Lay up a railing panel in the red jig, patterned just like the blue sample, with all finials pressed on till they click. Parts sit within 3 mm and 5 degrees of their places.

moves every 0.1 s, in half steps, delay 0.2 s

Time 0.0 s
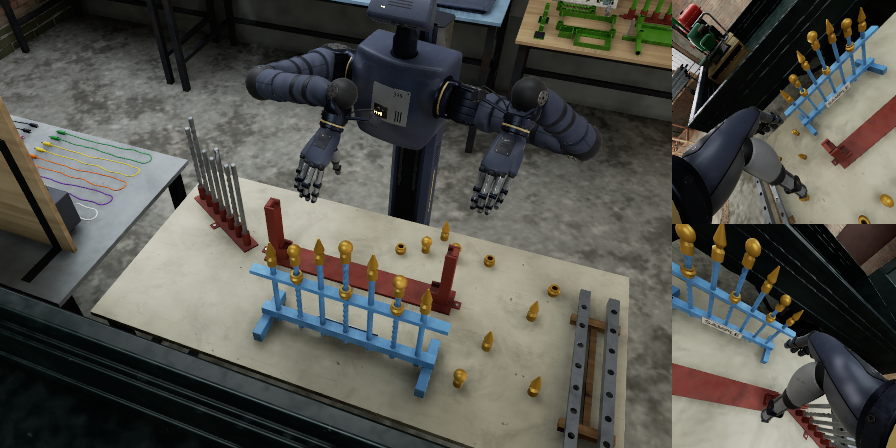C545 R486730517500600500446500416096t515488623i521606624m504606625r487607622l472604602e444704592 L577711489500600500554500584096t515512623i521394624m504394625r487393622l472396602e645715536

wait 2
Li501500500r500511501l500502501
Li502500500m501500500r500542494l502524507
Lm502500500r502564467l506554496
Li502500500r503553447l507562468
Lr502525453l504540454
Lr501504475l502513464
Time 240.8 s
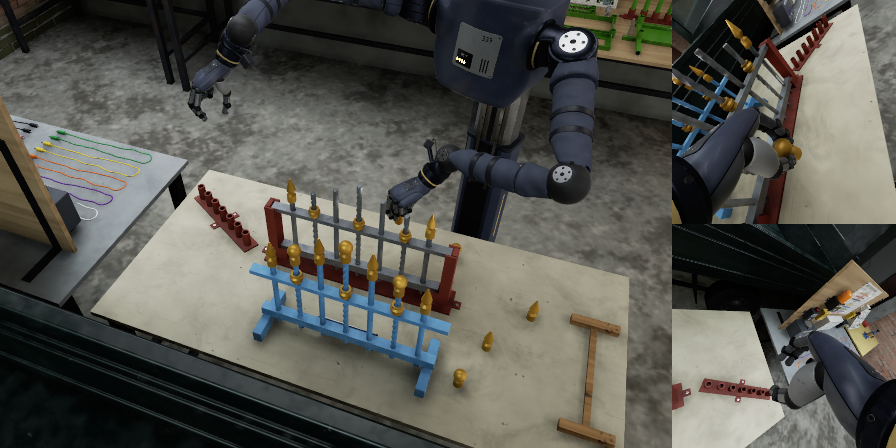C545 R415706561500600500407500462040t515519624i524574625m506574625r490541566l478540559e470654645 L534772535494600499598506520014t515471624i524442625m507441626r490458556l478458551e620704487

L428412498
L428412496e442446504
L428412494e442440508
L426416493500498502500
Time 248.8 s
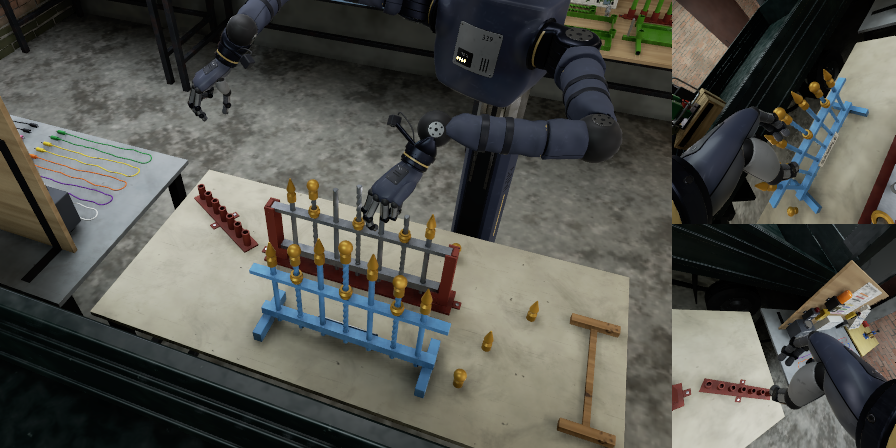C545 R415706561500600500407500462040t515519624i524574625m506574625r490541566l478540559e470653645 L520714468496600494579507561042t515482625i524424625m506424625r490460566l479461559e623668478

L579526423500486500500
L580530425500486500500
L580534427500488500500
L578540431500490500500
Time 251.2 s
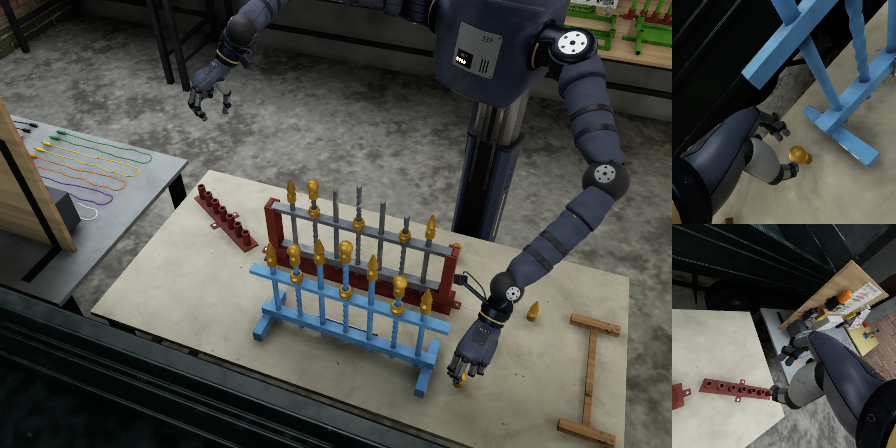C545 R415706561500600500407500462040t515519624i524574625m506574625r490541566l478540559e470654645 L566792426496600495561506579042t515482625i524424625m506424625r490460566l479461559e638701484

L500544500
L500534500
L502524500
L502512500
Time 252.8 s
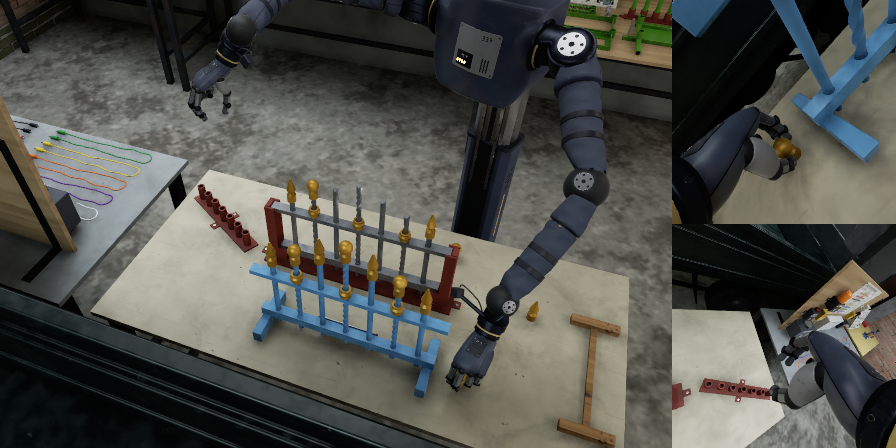C545 R415706561500600500407500462040t515519624i524574625m506574625r490541566l478540559e470654645 L566804426497600495561506579022t515472625i524434625m506435625r490460566l479461559e631709487

Lt499500500i500505500m500501500
Lt500497499i500501500m500502499
Lt500491497i499502499m500504498r500500499l500500499
Lt501484495i499504498m500506497r500500497l501500497
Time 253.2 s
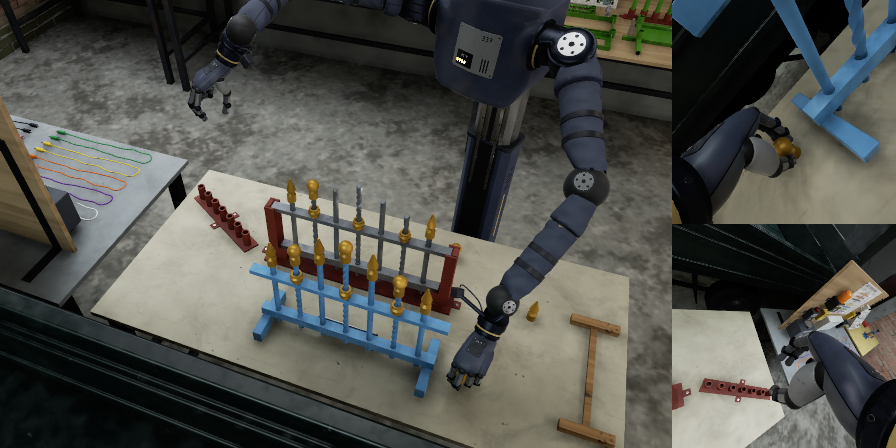C545 R415706561500600500407500462040t515519624i524574625m506574625r490541566l478540559e470654645 L566804426496600495561506579017t515470625i524439626m506438626r490460566l479461559e631708487

Lt501484495i499506498m500507497
Li499507498m500508497r500500497
Lr500500497l501499497
hold
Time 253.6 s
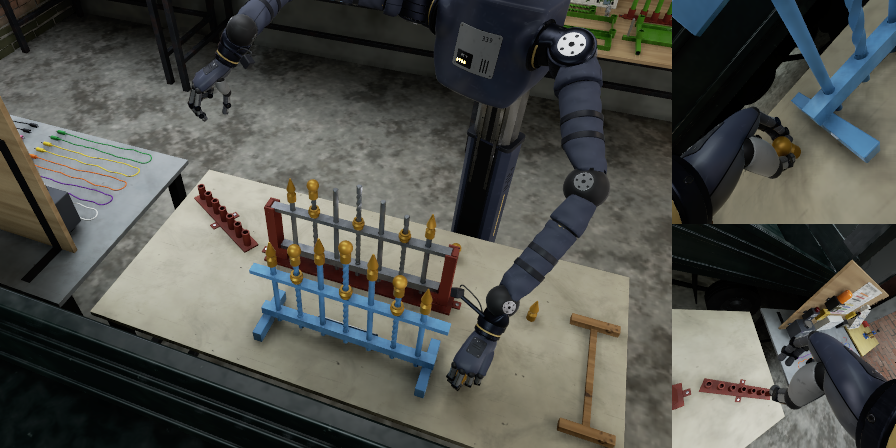C545 R415706561500600500407500462040t515519624i524574625m506574625r490541566l478540559e470654645 L566804426497600495561506579014t515468624i524438625m507438625r490460563l479461557e631709487

Lr500500497
L500494500r500500497l500500498
L500470500
L502440502r500499497l500500498
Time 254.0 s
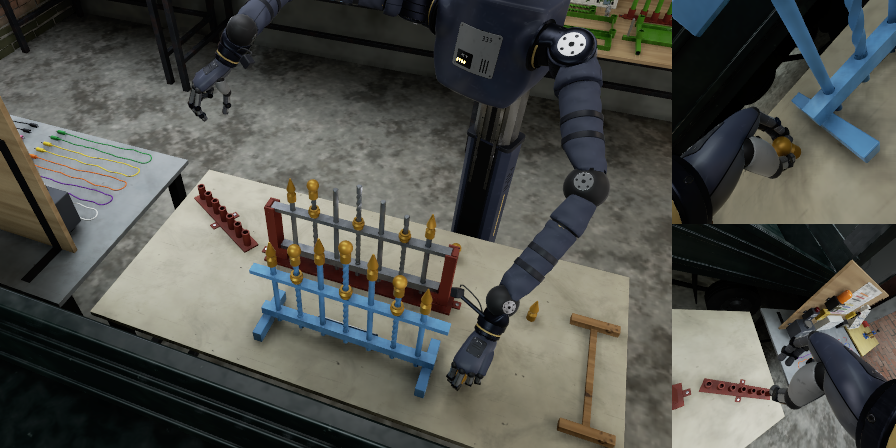C545 R415706561500600500407500462040t515519624i524574625m506574625r490541566l478540559e470654645 L566804426497600495561506579014t515468624i524438625m507439626r490460560l479460554e631709487

L506414510e557446478
L511402524
L517402539r499499499l500499499
L522410555
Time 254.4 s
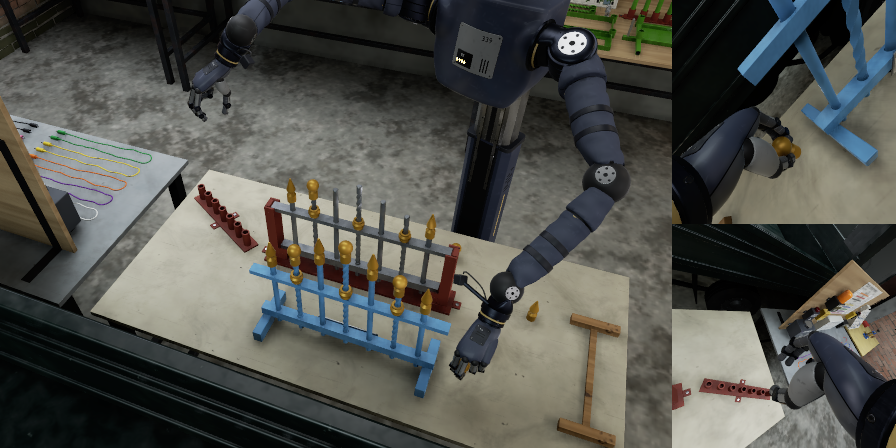C545 R415706561500600500407500462040t515519624i524574625m506574625r490541566l478540559e470654645 L566790427496600494561507579014t515468624i524439625m507439626r490459557l479460552e639702484

L528420567
L529428577t502486496r500499499l500499499
L521430581
L509430582
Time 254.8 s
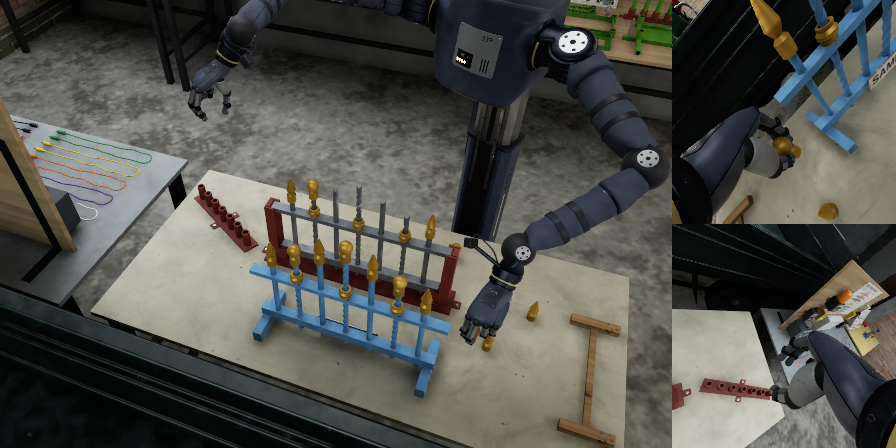C545 R415706561500600500407500462040t515519624i524574625m506574625r490541566l478540559e470653645 L572772439496600494561507579014t515468624i524439625m507439626r490458557l479459551e656692484

L491428578e524470503
L471430575e498476494
L450432568
L436436558
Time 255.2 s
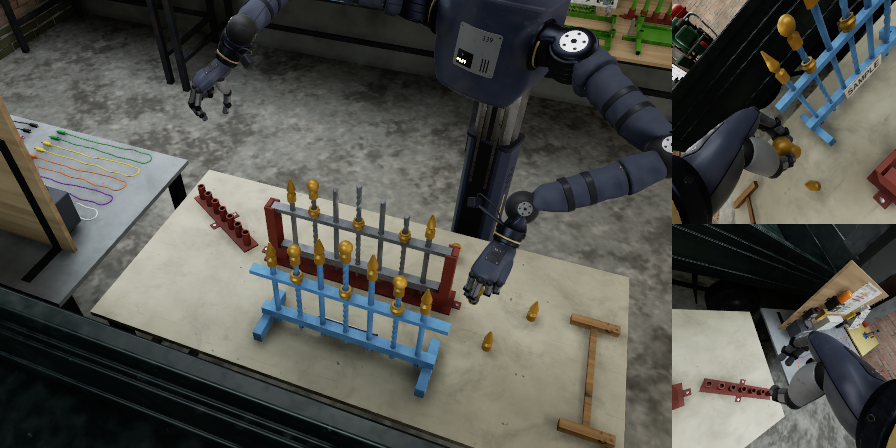C545 R415706561500600500407500462040t515519624i524574625m506574625r490541566l478540559e470653645 L572756456496600494561507579014t516468624i524438625m507439626r490458556l478458550e666685486

L426438551
L422440549
L422444553
L424448559e415490481
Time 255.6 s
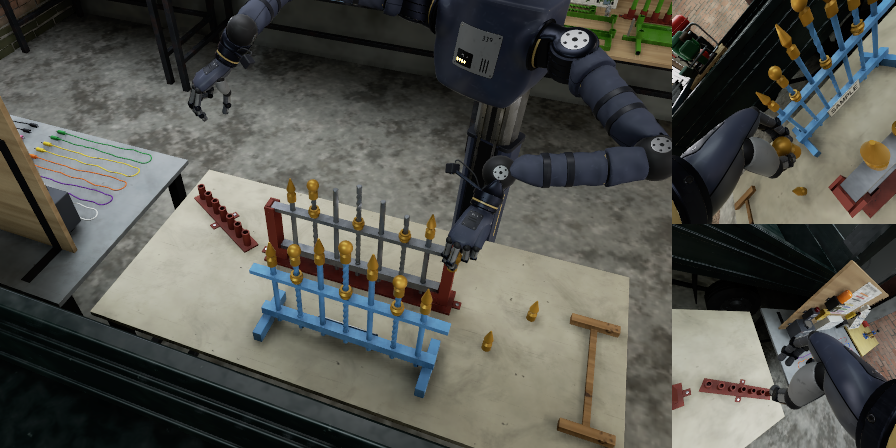C545 R415706561500600500407500462040t515519624i524574625m506574625r490541566l478540559e470653645 L559743468496600495561507579014t516468624i524438625m507439626r490458556l478458550e658684483

L430452568500502500500e414492487
L439458576e418498493
L453470586e420500499
L465482587e426502503
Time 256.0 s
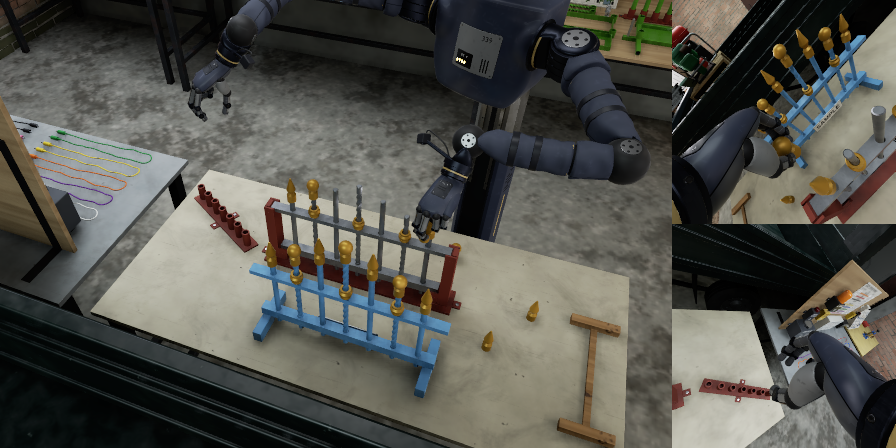C545 R415706561500600500407500462040t515519624i524574625m506574625r490541566l478540559e470654645 L543732482496600495562506578014t516468624i524438625m507439626r490458556l478458550e640683479

L478500567
L487514540
L495514518
hold
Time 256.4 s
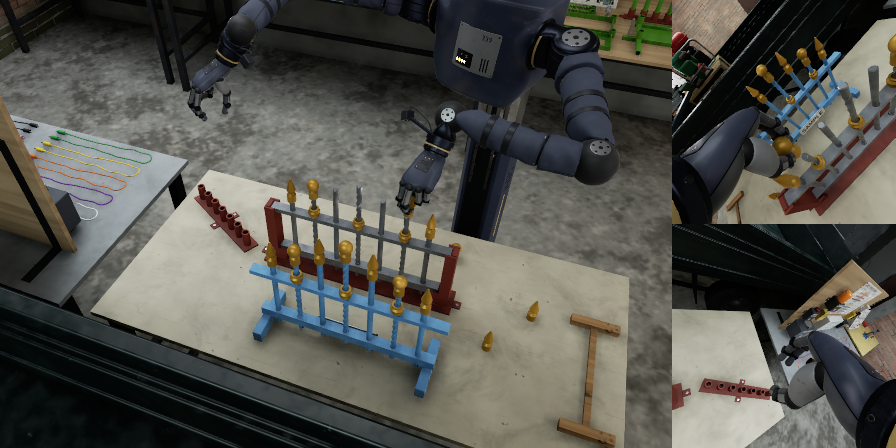C545 R415706561500600500407500462040t515519624i524574625m506574625r490541566l478540559e470653645 L536730497496600495562506578014t516468624i524438625m507439626r490458556l478458550e625684479

hold
hold
L504506500
L506516500
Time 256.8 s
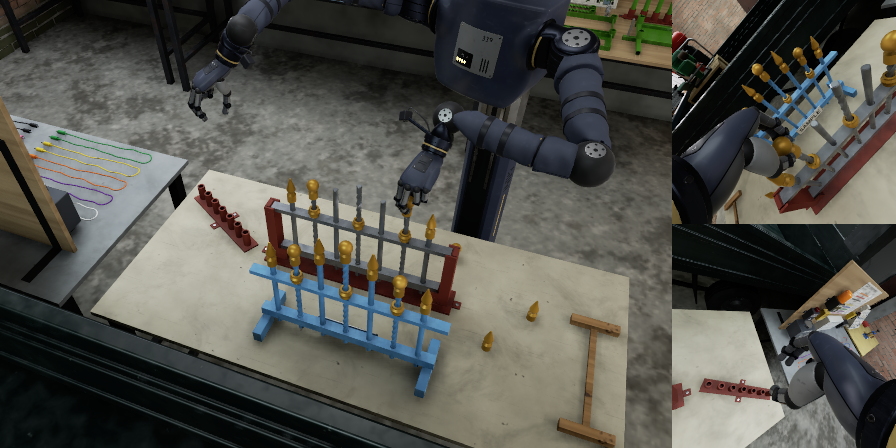C545 R415706561500600500407500462040t515519624i524574625m506574625r490541566l478540559e470653645 L536731499496600495562506578014t516468624i524438625m507439626r490458556l478458550e623685480

L504520500
L502520500
L500520500
L500518500t500487496m499509496r500499500
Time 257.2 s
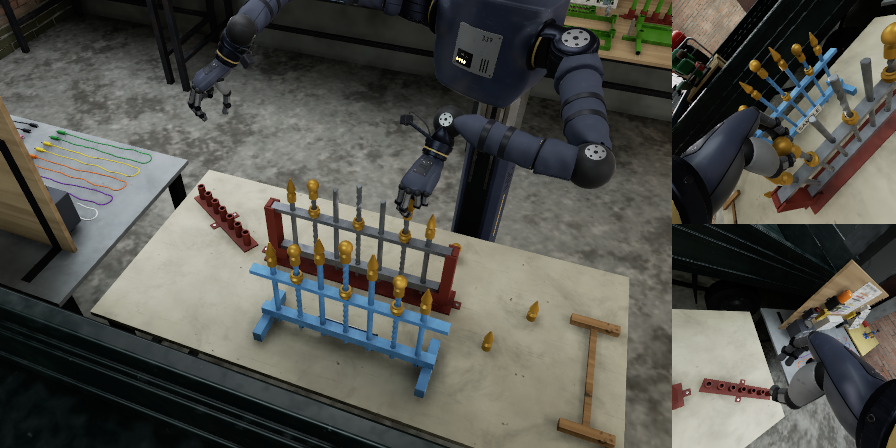C545 R415706561500600500407500462040t515519624i524574625m506574625r490541566l478540559e470653645 L537734499496600495562506578014t516468624i524438625m507439626r490458556l478458550e624687480

L500510500
L502504500
hold
hold
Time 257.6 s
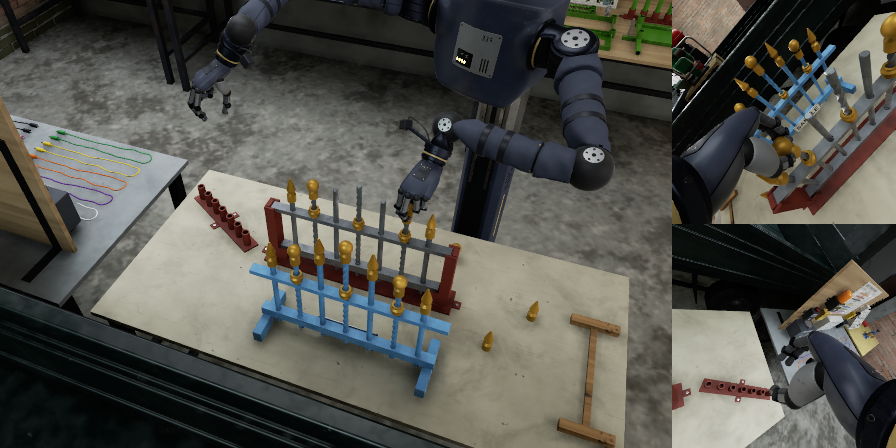C545 R415706561500600500407500462040t515519624i524574625m506574625r490541566l478540559e470653645 L536737499496600495562506578014t516468624i524438625m506439625r490457556l478458550e625689480

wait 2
L500506500t501480493i498510496m499512494l500500501
L500512500t502473489i497513495m499515492
L502518502t502472489
L502522502
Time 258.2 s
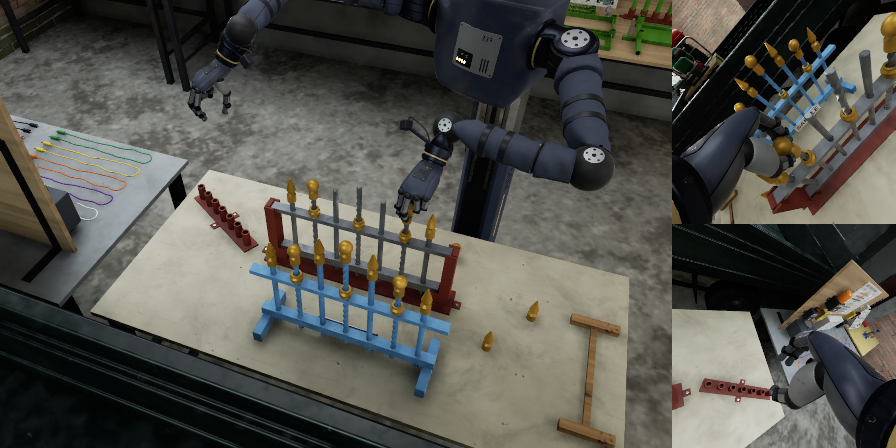C545 R415706561500600500407500462040t515519624i524574625m506574625r490541566l478540559e470653645 L536737499496600495562506578014t516468624i524439625m506439625r490457556l478458551e625689480

L502528502t503473489i498513495
L502532500
L502532500t503472488m500514494
hold
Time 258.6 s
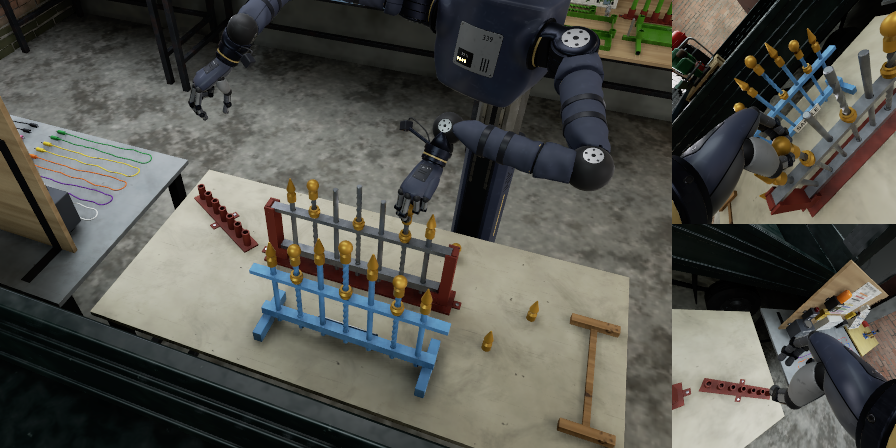C545 R415706561500600500407500462040t515519624i524574625m506574625r490541566l478540559e470653645 L536738499495600494562508578012t515467624i523439625m505439625r490457556l478458551e625690481

hold
L504520500t503475490i498513496m500514494e498498500
L504508500t502477491i499512496m500513495
L502498500t502479492i499511497m500512495
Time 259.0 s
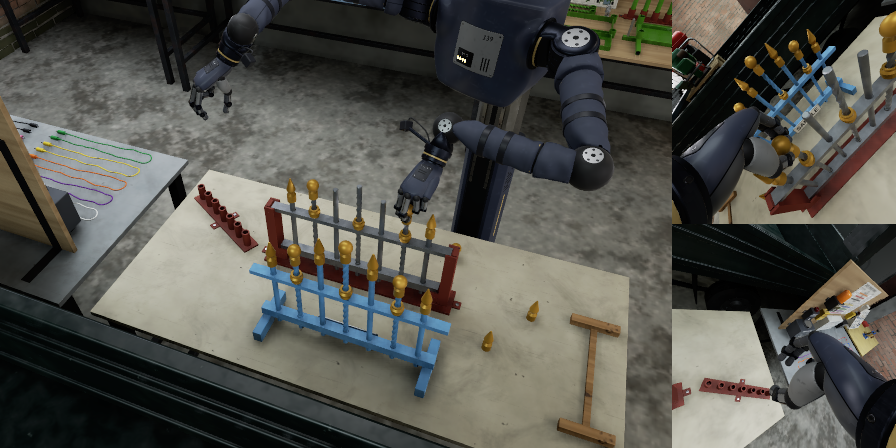C545 R415706562500600500407500462040t515519624i524574625m506574625r490541566l478540559e470653645 L536738499495600494562508578012t515466623i523438625m505438625r490457556l478458551e625690481

L500492502t502480493i499510497
L500490502t502481493m500511495
Lt502481494i498509497m500511496
Lt502482494m500510496
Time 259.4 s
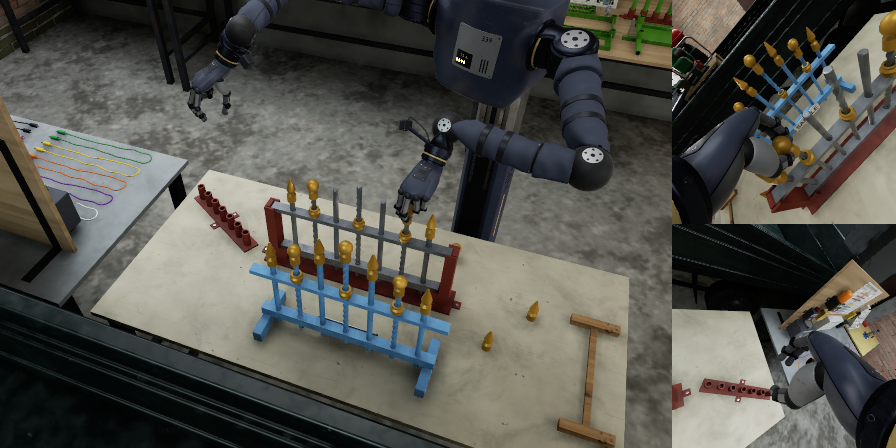C545 R415707561500600500407500462040t515519624i524574625m506574625r490541566l478540559e470654645 L537738499497600495562506578013t515466624i524438625m505438625r490457556l478458551e624689480

hold
hold
L500502500
L500506502t501487496i499506498m500507497
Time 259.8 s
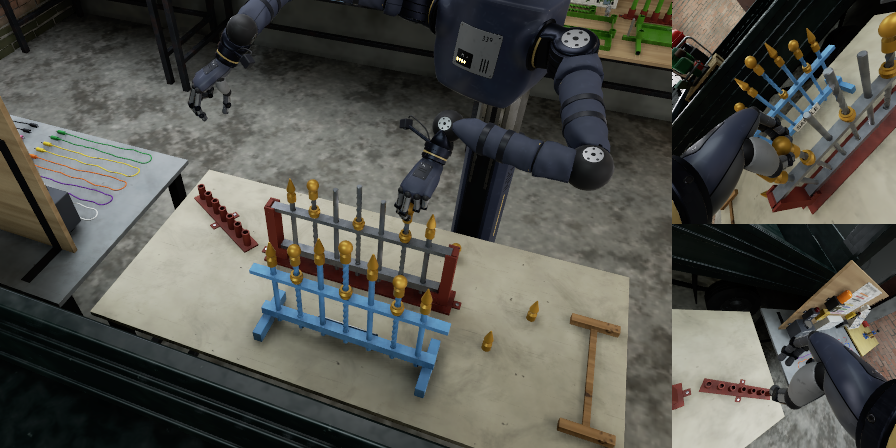C545 R415706561500600500407500462040t515519624i524574625m506574625r490541566l478540559e470653645 L537737499496600495562506578013t515466624i524438625m505438625r490457556l478458551e624688480

Lt500495499i500502499m500502499
L500500502t500501500i500499500m500499500
Lt500502500i500498500m500498500
Lt500503500i500497500m500496500
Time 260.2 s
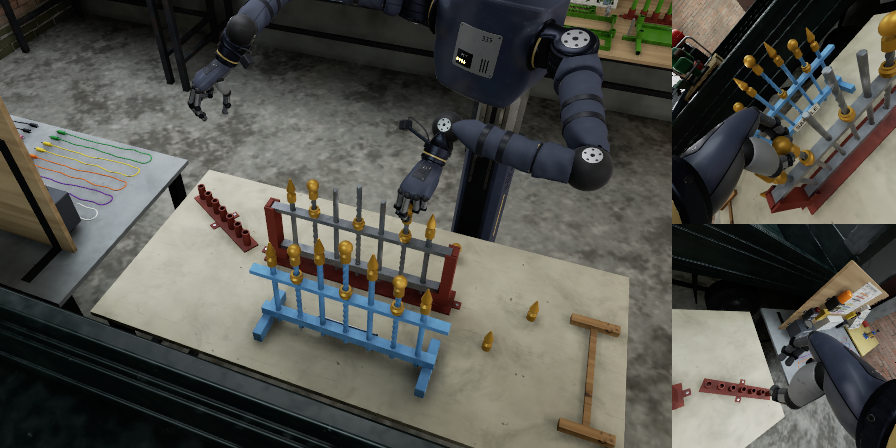C545 R415706561500600500407500462040t515519624i524574625m506574625r490541566l478540559e470653645 L536738500496600495562506578014t515467624i524438625m505438625r490457556l478458551e624689481

Lt500504500i500496500m500495500
Lt500513500i500488500m500488500r500502503l501502502
Lt500511500i500491500m501491500r500501503l500501503
Lr500502506l501502506
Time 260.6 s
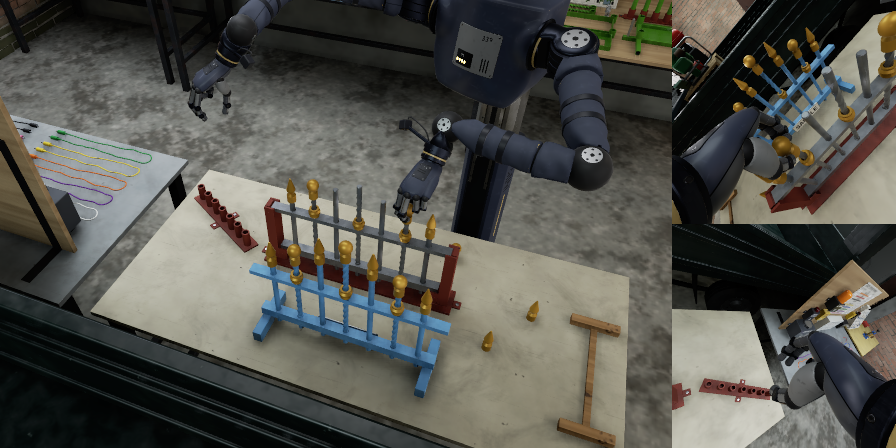C545 R415706561500600500407500462040t515519624i524574625m506574625r490541566l478540559e470653645 L536738500496600495562506578022t515471624i524434625m505433625r490457556l478458551e624689481

hold
Ll500500502
Lr500500502l500500502
Lr500500502
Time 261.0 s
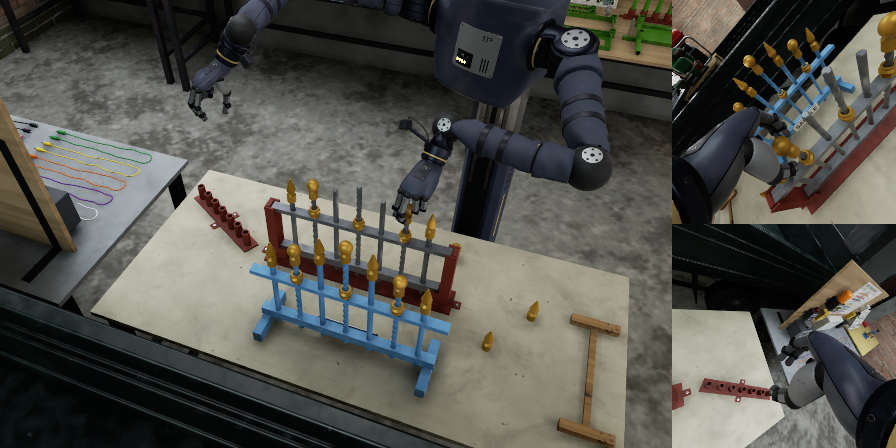C545 R415706561500600500407500462040t515519624i524574625m506574625r490541566l478540559e470653645 L536738500496600495562506578040t515481624i524426625m506426625r490459562l479461557e624689481

hold
Lr500500502l501500501
L500496500l501500501
L500472500
L500448500t500498500i500502500m500502500r500501501
L502440500t500495499i499502500m500503499
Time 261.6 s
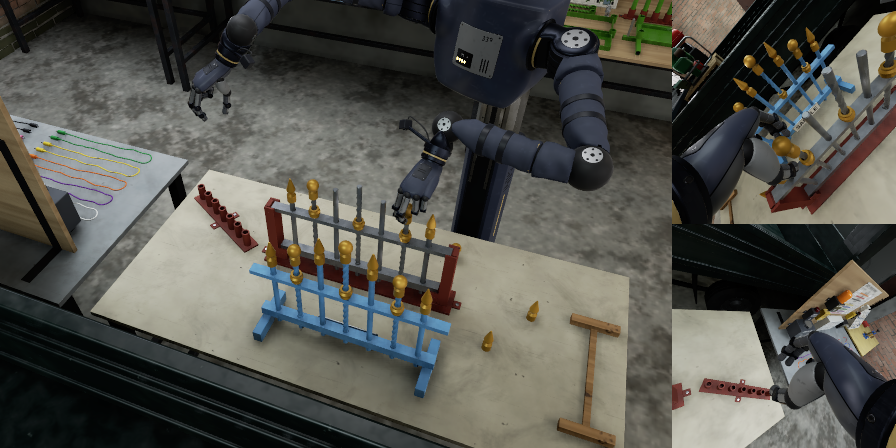C545 R415706561500600500407500462040t515519624i524574625m506574625r490541566l478540559e470653645 L536737500496600495562506578040t515481624i524426625m506425625r490459565l479461559e624689480

L506448496500498500500t500498500i500502500m500502500
L523462475500494500500t500494499i500502500m500503499r500500499e524472493
L542476453500488500500t500502500i500499500m500499500r500499500
L560490434502482500500t500501500i500500501m500499500r500499500
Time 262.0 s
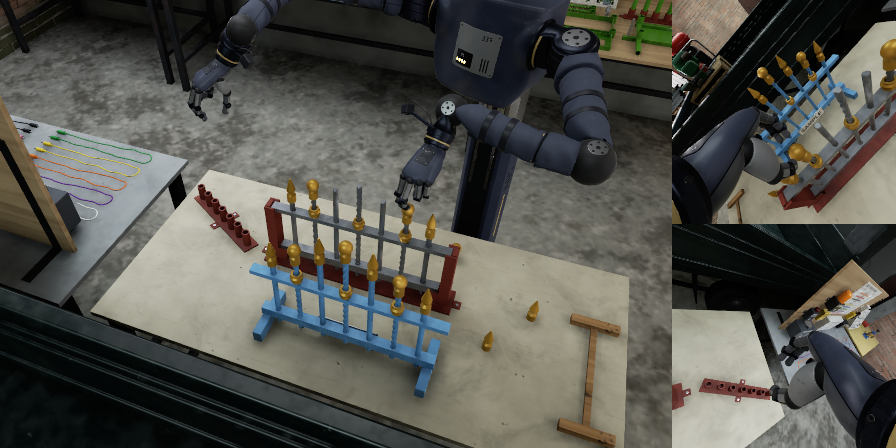C545 R415706561500600500407500462040t515519624i524574625m506574625r490541566l478540559e470653645 L537725499496600495561507579035t515478624i524428625m506428625r490460566l479461559e624684480

L572502426502478500500r500500501
L580520429500476500500t500501501i500501500
L582536439500474500500e580502511
L580550453500474498500e573504514
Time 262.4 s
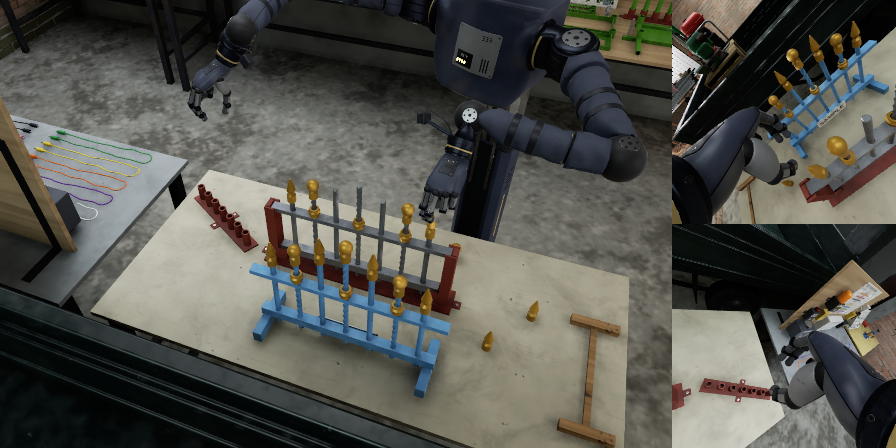C545 R415706561500600500407500462040t515519624i524574625m506574625r490541566l478540559e470654645 L553725483497600495547506588036t515478624i524428626m506427625r490460566l479461559e642681479

L579560463500472498500e565512516
L577570473500472500500e557516518
L575576479498472500500e551518518
L576578485498474500500e545514518
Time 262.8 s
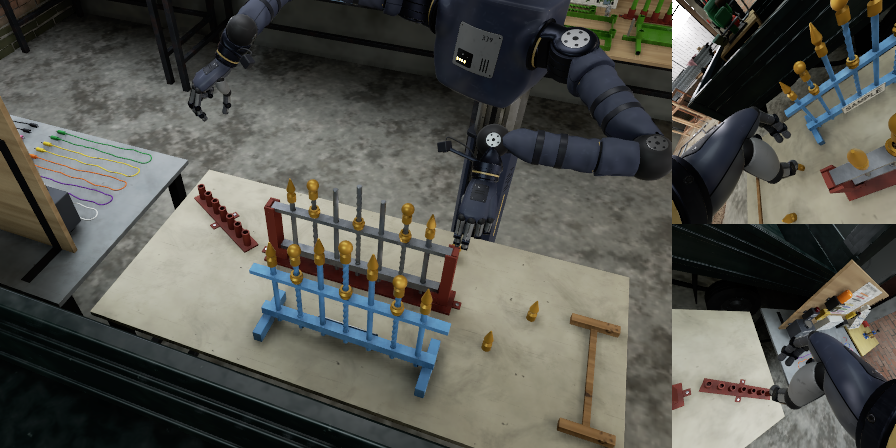C545 R415706561500600500407500462040t515519624i524574625m506574625r490541566l478540559e470653645 L568736475498600495531505595036t515479625i524428625m506427625r490460566l479461559e654683481

L574578489500474500500
L576578493500476500500
L576578495500478498500
L578574497500480500500
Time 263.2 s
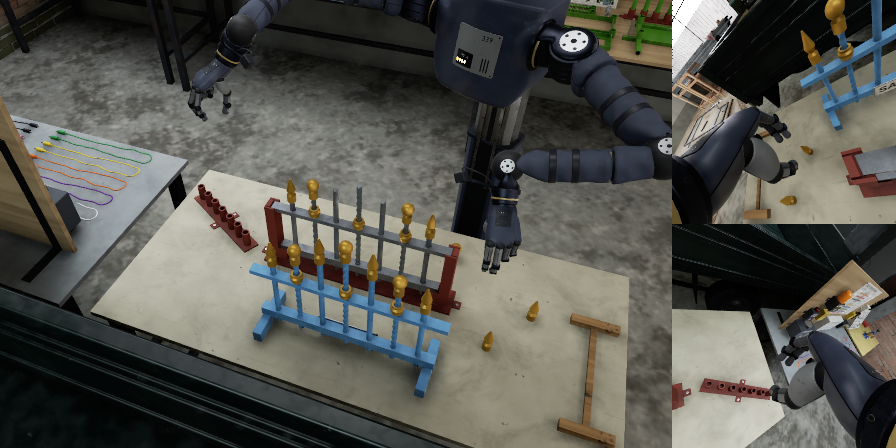C545 R415706561500600500407500462040t515519624i524574625m506574625r490541566l478540559e470653645 L584752471499600494512506599036t515479625i524428625m506427625r490460566l479461559e664686485

L580572501500482500500
L582570505500484500500
L582570509500486500500
L582568511500488500500
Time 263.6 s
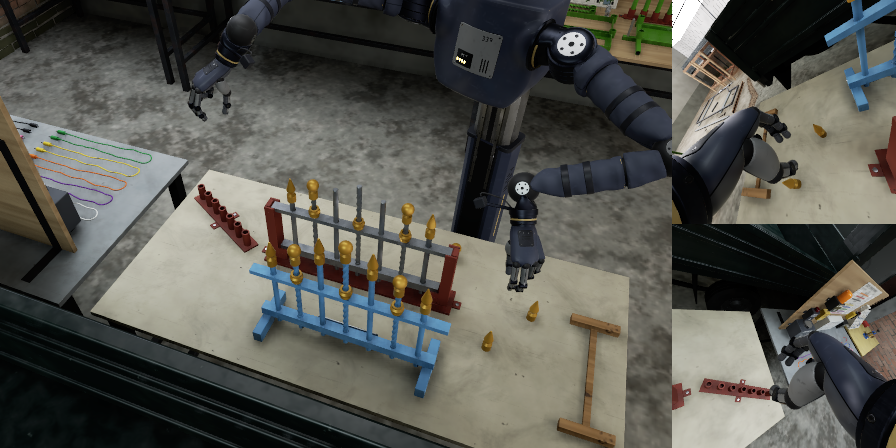C545 R415706561500600500407500462040t515519624i524574625m506574625r490541566l478540559e470653645 L601768471500600494498506600036t515479625i524428625m506427625r490460566l479461559e672688490

L578568511500490500500
L560560510500494500500
L540546507500496500500
L518526503
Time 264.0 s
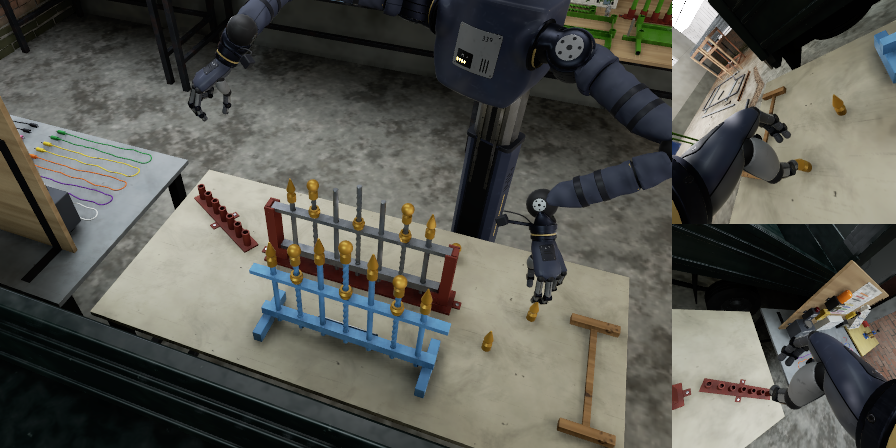C545 R415706561500600500407500462040t515519624i524574625m506574625r490541566l478540559e470653645 L618783473501600494490506599036t515479625i524428625m506427625r490460566l479461559e679688494

hold
hold
L500498500
L500502500
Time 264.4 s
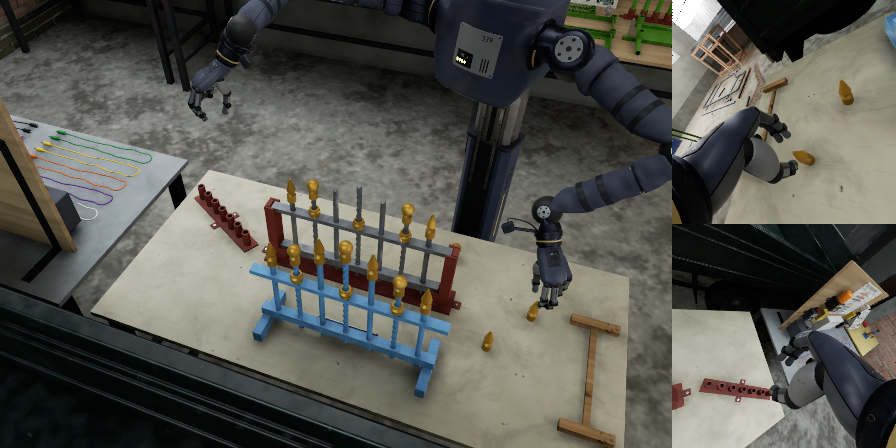C545 R415706561500600500407500462040t515519624i524574625m506574625r490541566l478540559e470653645 L621788474500600494489506599036t515479625i524428625m506427625r490460566l479461559e680690495

L500524500e486510492
L500546500
L498558500
L500560500
L500550502
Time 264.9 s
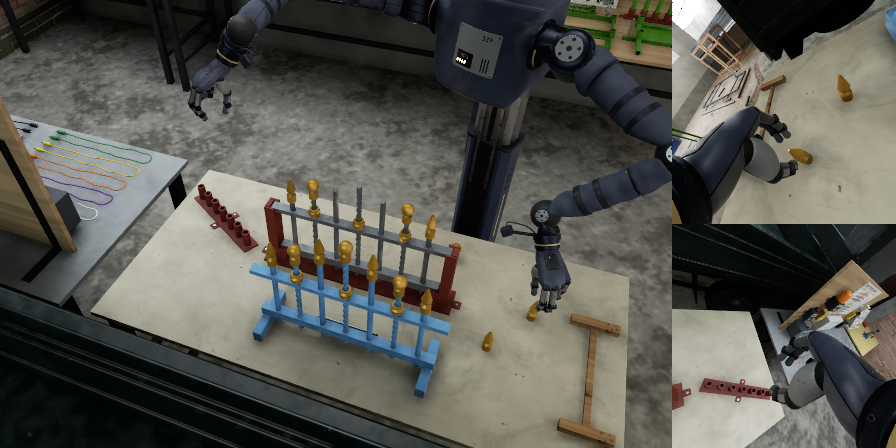C545 R415706561500600500407500462040t515519624i524574625m506574625r490541566l478540559e470654645 L621793473500600494489506599036t515479625i524428625m506427625r490460566l479461559e677692494

L500534502
L500516502
hold
L500500500
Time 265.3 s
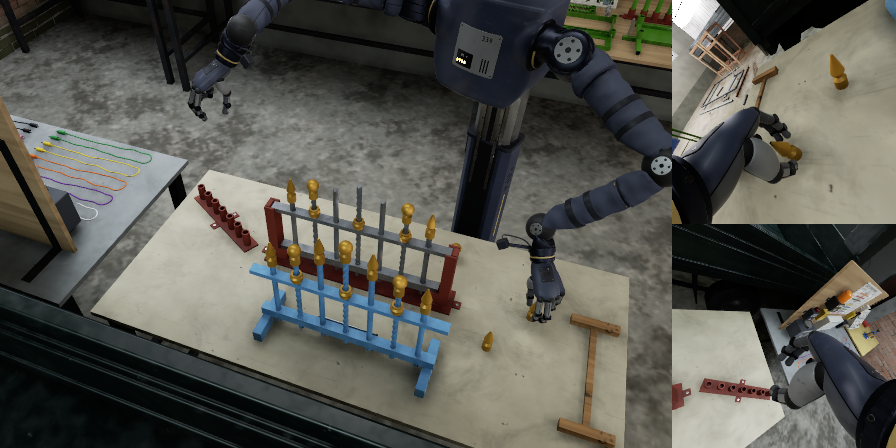C545 R415706561500600500407500462040t515519624i524574625m506574625r490541566l478540559e470654645 L621803474500600494489506599036t515479625i524428625m506427625r490460566l479461559e673699494

Lt500495500i500504500m500504500
Lt500494500i500505500
Lt500494500i500505500m500505500
Lt500495500i500505500m500505500
Lt500495500i500505500
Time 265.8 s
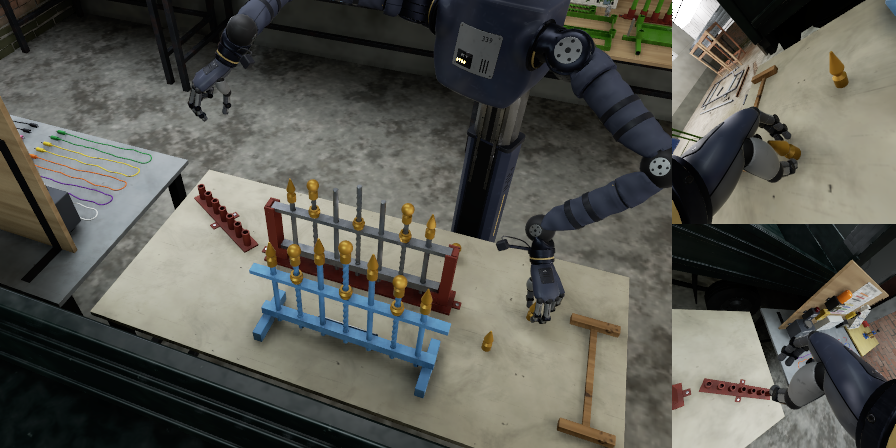C545 R415706561500600500407500462040t515519624i524574625m506574625r490541566l478540559e470654645 L621804474500600494489506599030t515475625i524431625m506430625r490460566l479461559e673699494

Lt500495500i500505500m500505500
Lt500495500i500505500m500505500
Lt500495500i500505500
Lt500495500i500505500m500505500
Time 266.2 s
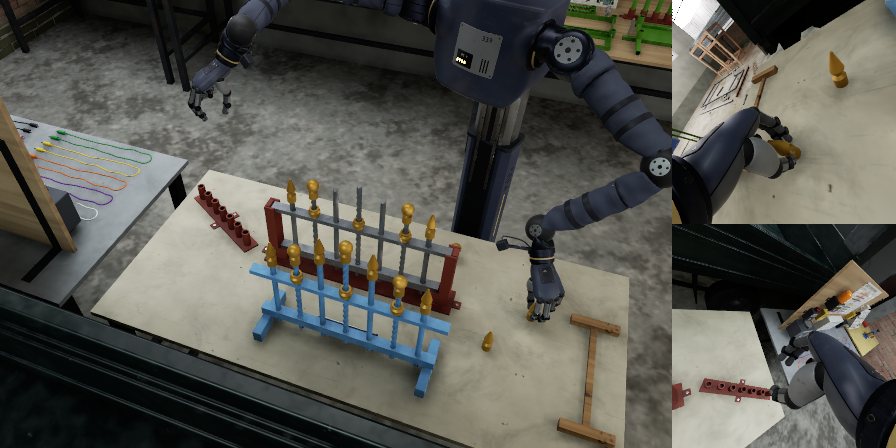C545 R415706561500600500407500462040t515519624i524574625m506574625r490541566l478540559e470654645 L621804474500600494489506599018t515470625i524437625m506435625r490460566l479461559e673699494

Lt500500499i500506500m500499500
Lt500495498i500502499m500502499r500500499
Lt501490497i499503499m500504498r500500498l500500499
Lt501488497i499502498m500505498r500500497l500500497
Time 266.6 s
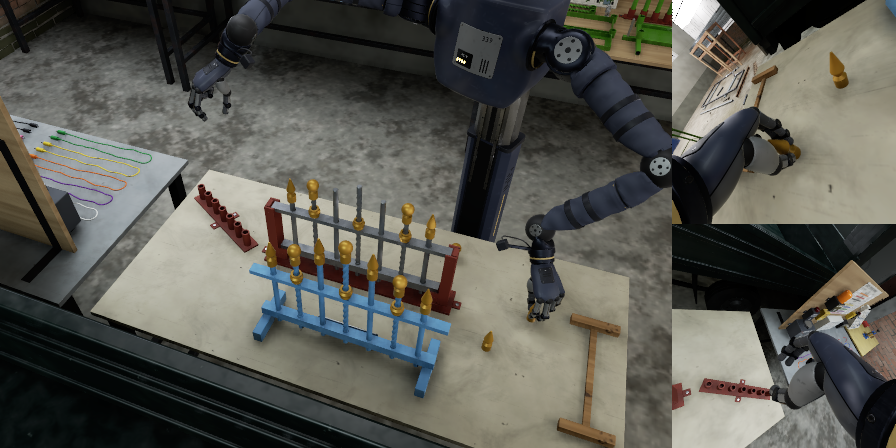C545 R415706561500600500407500462040t515519624i524574625m506574625r490541566l478540559e470654645 L621804474500600494489506599012t515467625i524442626m506438626r490460566l479461559e673699494

Li499503498r500500497
Li499504498m500506497r500500497
Lm500507497r500500497l501499498
Lt501490497r500500497l501499498
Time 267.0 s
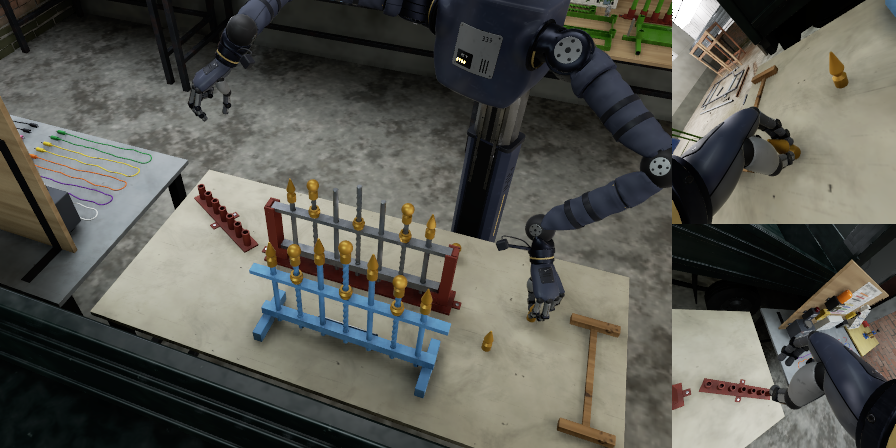C545 R415706561500600500407500462040t515519624i524574625m506574625r490541566l478540559e470654645 L621804474500600494489506599009t515464624i524442625m506437626r490460564l479461557e673699494

L500498500m499508497r500500497l501499498
L500478500r500500497l500500498
L496456498t501489497i499505499l500500498
L476440495500508500500r500499497l500500498
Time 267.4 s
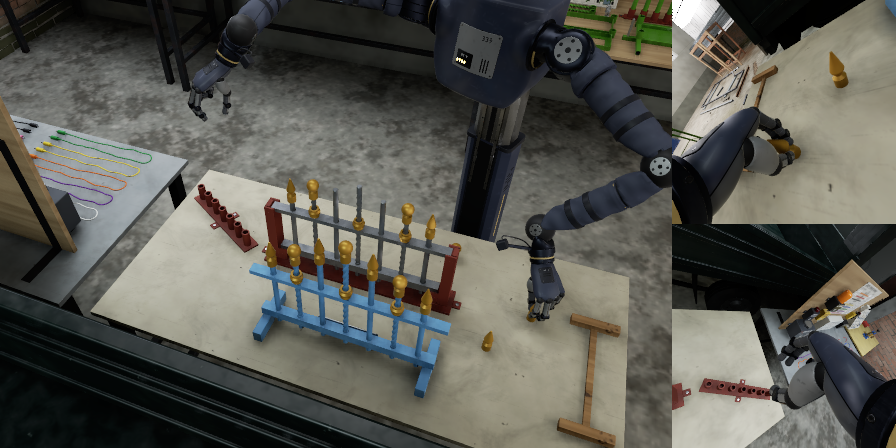C545 R415706561500600500407500462040t515519624i524574625m506574625r490541566l478540559e470654645 L621803474501600494489506599009t515464624i524442625m506437626r491460560l479460554e673699494

L454434494500516500500t501489496l500499498
L436430492500522500500i499505498m500509496e494474488
L424428491500524500500t501489496r499499499
L420426491500526500500l500499499
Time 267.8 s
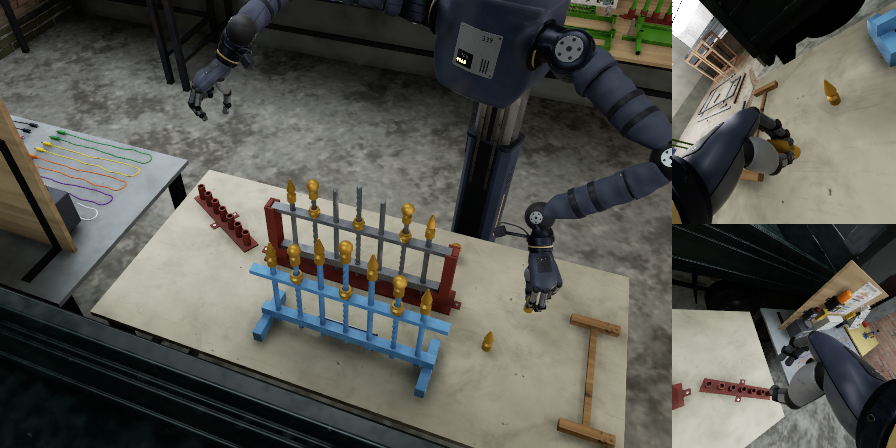C545 R415706561500600500407500462040t515519624i524574625m506574625r490541566l478540559e470654645 L615791473500600494496506600008t515464624i524443625m506438626r491459557l479459552e676694493

L420426493500526500500t501488496r499498499
L420424495500524500500i499505498
L422424499500524500500
L424424501500522500500
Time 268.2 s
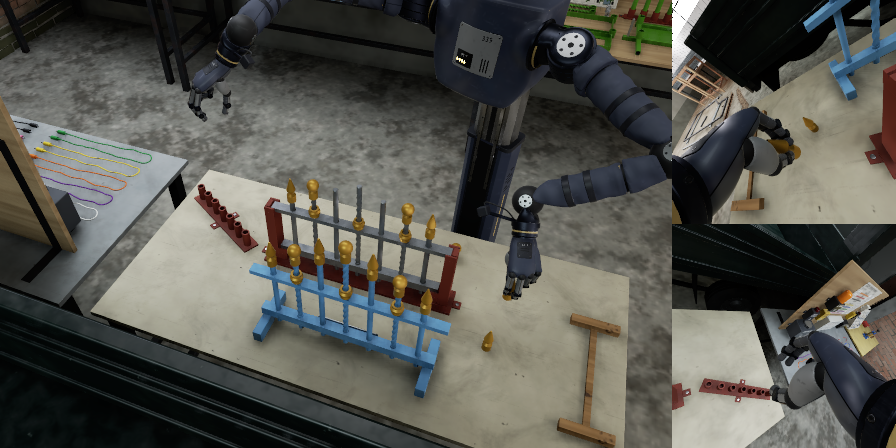C545 R415706561500600500407500462040t515519624i524574625m506574625r490541566l478540559e470653645 L597775471499600494515506599008t515464624i524443625m506438626r490458556l478458551e673690490

L424422501500520500500e467484479
L424420503500518500500e461482477
L426420507500518500500
L426420509500518500500
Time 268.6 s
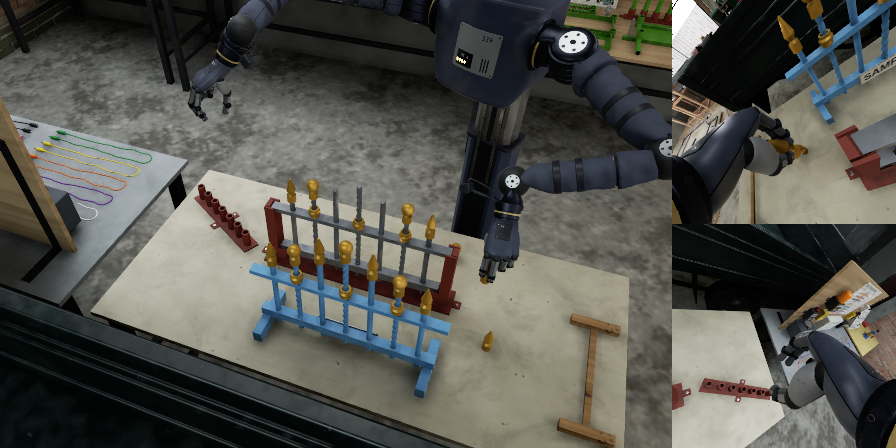C545 R415706561500600500407500462040t515519624i524574625m506574625r490541566l478540559e470654645 L581758471499600494530506595008t515464624i524443625m506438626r490457556l478458551e667687487

L428418508500516502500
L428420512500514502500
L427422517500516500500e439478480
L423426523500516500500e429478482
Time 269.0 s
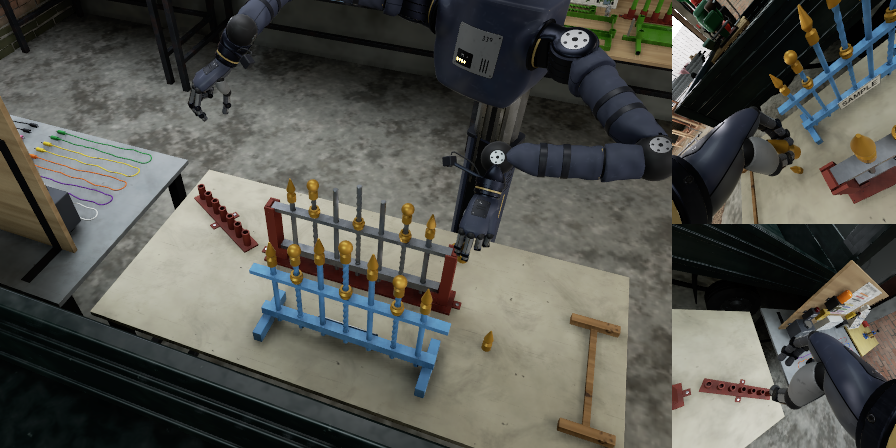C545 R415706561500600500407500462040t515519624i524574625m506574625r490541566l478540559e470653645 L565741473497600494542506591008t515464624i524443625m506438626r490457556l478458551e657684482

L421430531500514500500e423478485
L419442541500514500500e416482489
L420452549500514500500t500489496m500510495e414484493
L420468561500512500500
